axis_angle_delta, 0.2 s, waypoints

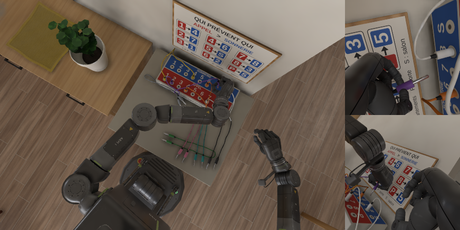R 611 -173 197, 33 72 -60, 25 55 80, 10, tips 17 29 106, 18 65 108, 6 43 74, -10 41 66, -21 39 60. L 714 99 156, 35 78 -52, -92 39 -4, 1, tips 19 -35 106, 19 -57 107, 7 -45 62, -10 -43 56, -22 -42 51. Base. Camera 339 71 1050, 12 10 -99, 64 -77 0

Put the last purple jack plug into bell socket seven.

right position: 0.0 0.0 0.0; rotation: -0.76 -0.65 0.02 0.1; gripper: 1.1; thumb: 0.0 0.0 0.0; index: -0.1 0.0 0.0; middle: 0.0 0.0 0.0; ring: 0.0 0.0 0.0; little: -0.1 0.0 0.0
left position: 0.0 0.0 -2.9; rotation: 0.87 -0.49 -0.09 5.9; gripper: 0.0; thumb: 0.2 -2.2 -1.5; index: 0.5 2.1 -1.5; middle: 0.0 0.0 0.1; ring: 0.0 0.0 0.0; little: 0.0 0.0 0.0
base: 0.0 0.0 0.0
